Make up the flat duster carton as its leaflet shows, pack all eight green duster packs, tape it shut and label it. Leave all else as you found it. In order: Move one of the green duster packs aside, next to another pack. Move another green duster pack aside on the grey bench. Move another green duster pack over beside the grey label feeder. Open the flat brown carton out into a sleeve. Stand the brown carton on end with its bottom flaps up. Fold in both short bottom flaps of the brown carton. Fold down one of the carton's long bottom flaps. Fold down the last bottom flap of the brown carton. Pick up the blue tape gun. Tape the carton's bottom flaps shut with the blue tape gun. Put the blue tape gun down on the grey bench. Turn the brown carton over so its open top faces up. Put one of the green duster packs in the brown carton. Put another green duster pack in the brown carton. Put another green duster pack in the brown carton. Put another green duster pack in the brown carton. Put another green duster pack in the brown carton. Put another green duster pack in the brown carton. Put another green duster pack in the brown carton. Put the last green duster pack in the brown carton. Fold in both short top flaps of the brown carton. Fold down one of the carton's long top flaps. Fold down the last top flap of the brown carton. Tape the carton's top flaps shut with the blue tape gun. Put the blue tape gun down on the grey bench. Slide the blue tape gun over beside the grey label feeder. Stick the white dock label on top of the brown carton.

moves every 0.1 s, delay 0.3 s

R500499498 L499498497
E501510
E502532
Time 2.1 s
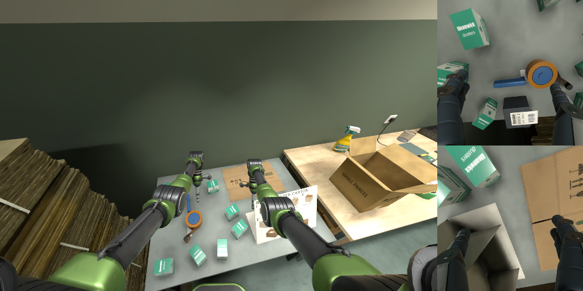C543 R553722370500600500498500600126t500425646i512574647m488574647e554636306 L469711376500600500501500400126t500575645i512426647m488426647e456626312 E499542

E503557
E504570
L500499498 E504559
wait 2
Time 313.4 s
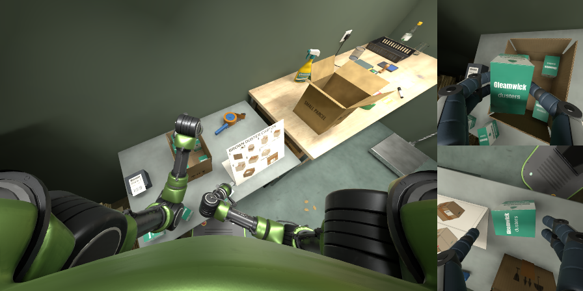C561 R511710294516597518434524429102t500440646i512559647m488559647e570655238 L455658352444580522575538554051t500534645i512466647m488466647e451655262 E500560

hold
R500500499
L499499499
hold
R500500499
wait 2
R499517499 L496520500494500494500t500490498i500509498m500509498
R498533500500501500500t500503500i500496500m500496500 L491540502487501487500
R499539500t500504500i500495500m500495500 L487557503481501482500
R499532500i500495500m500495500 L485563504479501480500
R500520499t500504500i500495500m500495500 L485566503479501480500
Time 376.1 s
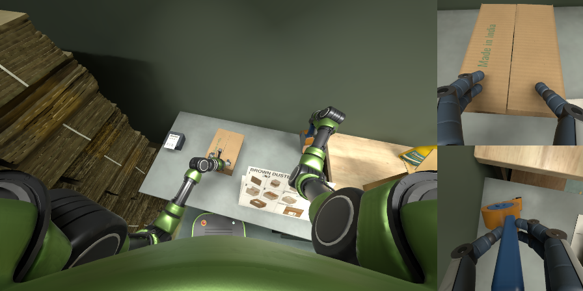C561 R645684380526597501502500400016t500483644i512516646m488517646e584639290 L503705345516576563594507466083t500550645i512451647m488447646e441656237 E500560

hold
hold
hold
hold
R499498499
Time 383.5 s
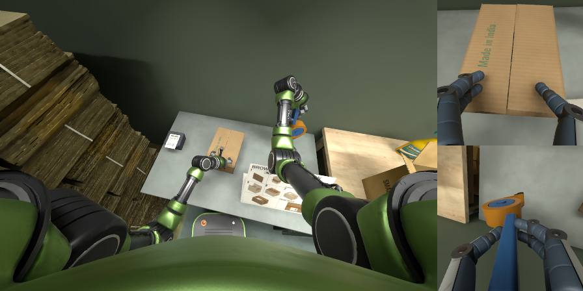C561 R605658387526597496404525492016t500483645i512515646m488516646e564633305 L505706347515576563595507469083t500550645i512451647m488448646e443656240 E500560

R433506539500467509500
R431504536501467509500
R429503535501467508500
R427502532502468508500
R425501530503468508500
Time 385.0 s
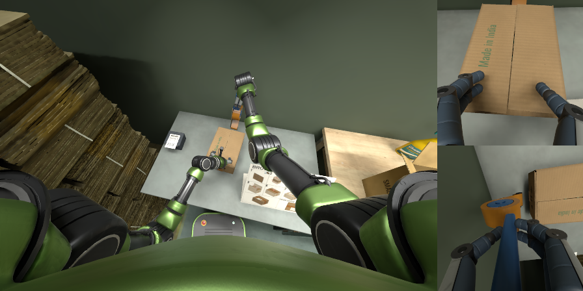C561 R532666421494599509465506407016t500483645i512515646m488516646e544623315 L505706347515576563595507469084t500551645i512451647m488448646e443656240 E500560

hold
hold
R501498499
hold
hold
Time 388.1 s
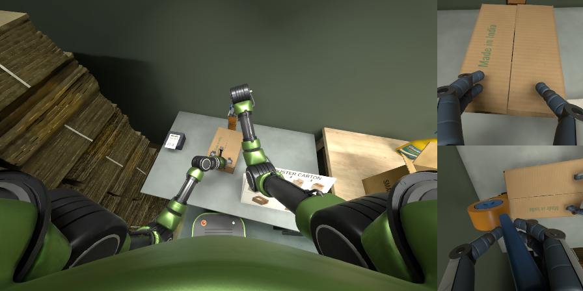C561 R523658395490598516464511407016t500482644i512514646m488516647e542642292 L505706347515576563595507469084t500551645i512451647m488448646e443656239 E500560

R490506469513500495500
R490507470511500496500
R490506470509500497500
R490504470506500498500t500523491m500482492
R490502469503500499500
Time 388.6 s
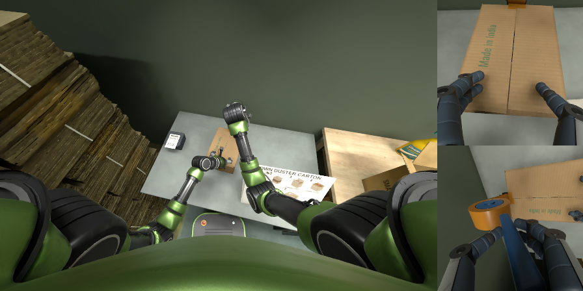C561 R519658383497593537467534412016t500482644i512515646m488516647e543651275 L505706347515576563595507469084t500551645i512451647m488448646e443656240 E500560

R488499467497500501500
R488497465492500502500 L498506499
R487496462491500503500 L495495500
R486497459 L488484501499499502500t500497500i500505499m500505500
R485499456494500502500 L469474504498493501500t500493500i500508499m500507500
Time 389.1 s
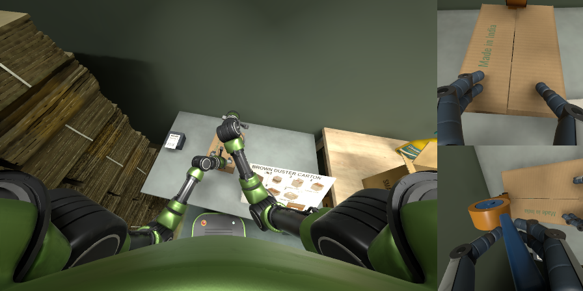C561 R515659372500588547468544416016t500482644i512515646m488516647e546654262 L505706348515576563595507469084t500551645i512451647m488448646e443657240 E500560

R485500454 L450467507498487500500t500489500i500510500m500509501
R485500453 L433465507497480498500t500489500i500510500m500509501
R485501453496500501500 L425462507497476497500t500495500i500506500
R485501454 L422459507497472496500t500490500i500511500m500512500
R485501455496500501500 L425455510497468494500t500488500i500512500m500512500
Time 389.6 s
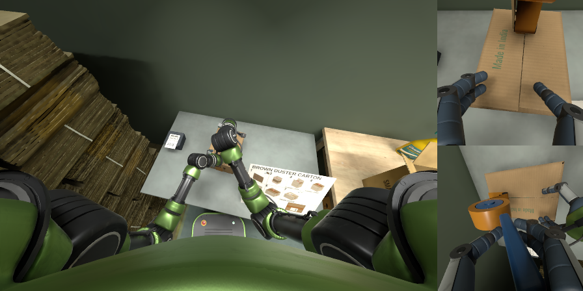C561 R510658356498591541467538414016t500482644i512515646m488516647e547656255 L498700348511577562596507474072t500545645i512458646m488455646e442656237 E500560

R486502457 L436454523496463490500t500488500i500512500m500512499
R486502458 L452456539495460485500t500498500i500501500m500502500
R487502459497500501500 L482470556493464482500t500495499i500504499m500505499
R487502460 L511488567490470480500t500496500i500503500m500505500
R487503461498500501500 L537507569487478481500t500495500
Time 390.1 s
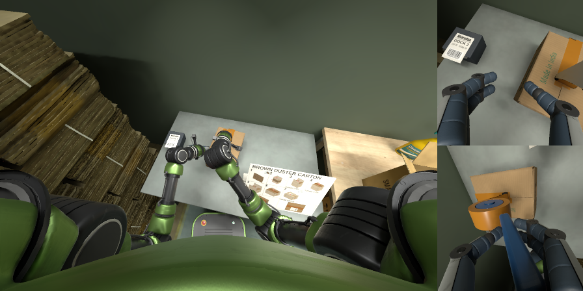C561 R504657339498592540467537413016t500482644i512515646m488516647e551656249 L469684353494580559599499511041t500530646i512472647m488470647e444656234 E500560

R487504462500500500500 L552518567485483483500t500499500i500501500m500501500
R488506465506501498500 L561527559481486484500t500495499i500504499m500504499
R489509468513501496500 L566532552478487486500t500498500i500501500m500502500
R490510471518501494500 L568537542473487487500t500495498i500504499m500504499
R491511474521501493500t500522491i500483492m500481491 L568540533469486489500t500502501i500499501m500500501
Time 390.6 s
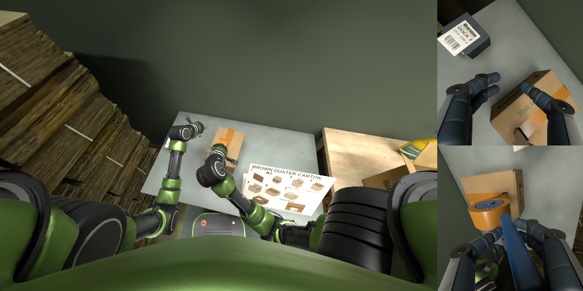C561 R499657325498592540467537413016t500482644i512515646m488516647e555657244 L469679374492589546586483548032t500525645i512476646m488476647e448655261 E500560

R491511476523501493500 L562539519466485491500
R491513478524502493500 L551535507466485493500t500503501
R491515479525502493500 L534529499474489495500
R491516479526502492500 L518524496
R491516479526501492500 L507522496493497499500
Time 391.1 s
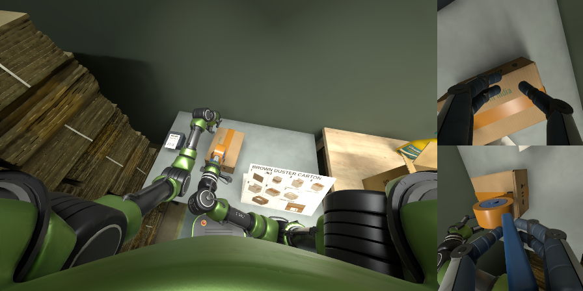C561 R495660314505582557469556423016t500483645i512515646m488516646e563656241 L494693392503599513572489569027t500522645i512478646m488478646e459642293 E500560

R491515480525501493500t500524489i500485494m500483493 L502521497
R493511485519501495500 L500515498
R496506491t500525488i500487495m500485494
R499502496505500498500
R500500499 Lt500502501
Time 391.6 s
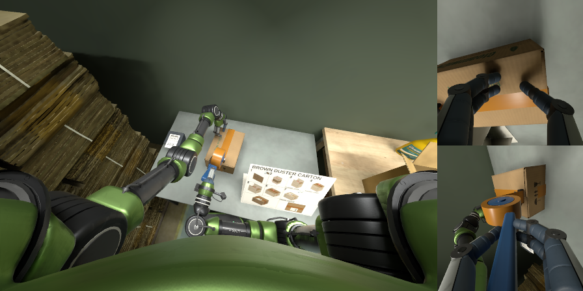C561 R492667306515554583475583450016t500481646i512513645m488514645e565656243 L505705392508599485563506578030t500524645i512477647m488477647e464630306 E500560

hold
Lt500503502
Li500501500
R500499499502500500500 Lt500504502
R499499495501499499500 Lt500505502
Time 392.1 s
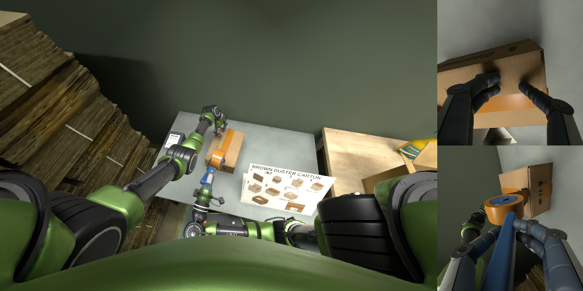C561 R491668305516546587477588458016t500481646i512514644m488514645e563656244 L506706394509599486563505578028t500522644i512477647m488477647e465629308 E500560

R497498487500497498500t500526487i500488496
R495498479499496498500 Lt500506502
R494498474499495498500 Li500502500
R495504476499495498500 Lt500507502
R496513483500497498500
R498517491503499498500 Lt500508503
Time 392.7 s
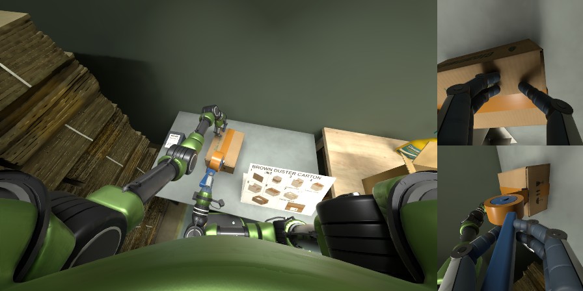C561 R490668301514547587480587456016t500481646i512514644m488514645e564656244 L506706394509599486563505578028t500522645i512476647m488477647e465629308 E500560

R500514500506500498500 Li500502500
R502507506508500498500
R503502509510501498500 Lt500508503i500501500
R503500509509501498500 Lt500509502i500499500
hold
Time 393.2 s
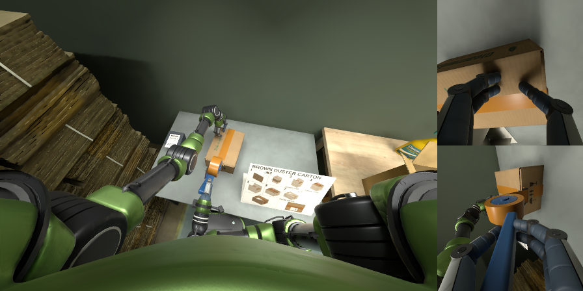C561 R489673296513546588483588457016t500481646i512514644m488514645e564656245 L506706394509599486563505578027t500522645i512478647m488477647e465630308 E500560

R502499504 Lt500510502
hold
Lt500510503
Ri500487498
Lt500510503
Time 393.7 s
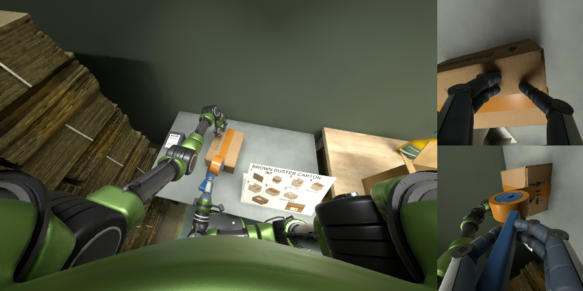C561 R490673298514539591484591463016t500482646i512515644m488515645e564656245 L506706394509599486563505578028t500523645i512478646m488477647e465630308 E500560

R500500501505500499500 Lt500511503
R500500501509501498500
R500501500511501498500
R500500500510501498500 Lt500511503
hold
Lt500512503
hold
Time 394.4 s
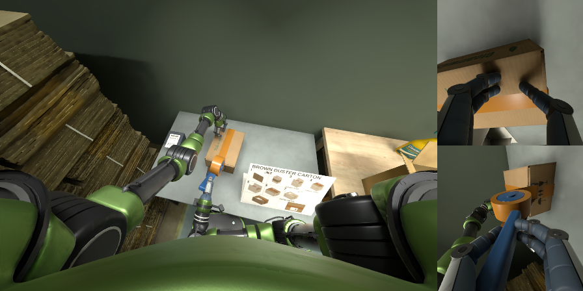C561 R490673299515535593484593468017t500482646i512516644m488515645e564656245 L506706394509599486563505578028t500523645i512477646m488477647e465630308 E500560

hold
R501500502507500498500t500526486m500485495
R501501501511501497500
hold
R501500502508501498500
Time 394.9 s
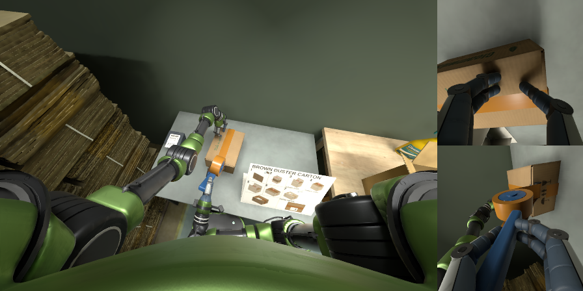C561 R490673298515531594485595471017t500481646i512516645m488515645e563656245 L506706394509599486563505578029t500523645i512477646m488477647e465630308 E500560

R501500502 Lt500512502
hold
hold
R501499502 Lt500512502
hold
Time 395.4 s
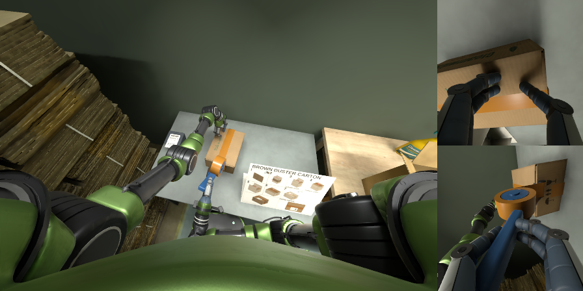C561 R490673298516525596486596477018t500481646i512517645m488516644e562656245 L506706394509599486563505578029t500524646i512477646m488477647e465630308 E500560

R501502502506500498500 Lt500512503
R501506502507500498500
R501511502507500498500
R501515502
R501518502t500527485m500486496
R501520503 Lt500510502
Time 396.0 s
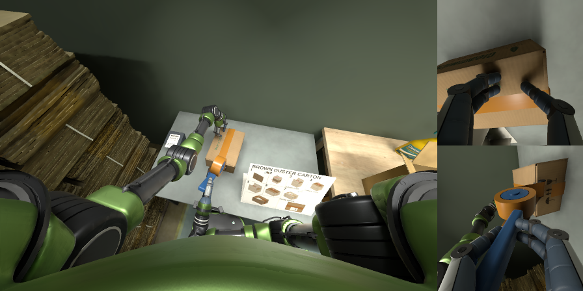C561 R490674298516522596486597480018t500481646i512517645m488516644e562656245 L506706394509599487563505578031t500526646i512477646m488477647e465630308 E500560

R501520503 Lt500509502
R502519504
R503510506501501500500
R505501510497500501500 Lt500508502
R505494513495500502500
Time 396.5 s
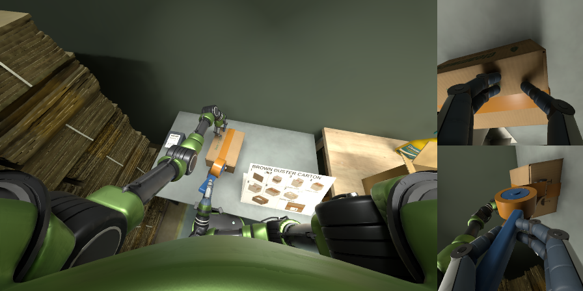C561 R490681298516521596487597481019t500481646i512517645m488516644e559657245 L506706394510599487563504578031t500526646i512477646m488477647e465630308 E500560

R506490515493500502500
R506488515493500502500 Lt500507502
R506488515493500502500
R506488515493500502500 Lt500507502
R506487514493500503500
